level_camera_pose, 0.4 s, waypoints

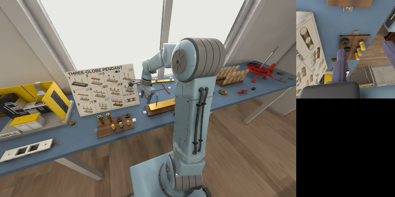R -36 432 473, -23 94 -24, 59 -6 -81, 59. Base. Camera 1429, 0 69 72, 100 0 0
R491608368477594476559494419059 B500500500

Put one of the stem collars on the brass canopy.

R468618359467587464572498430043
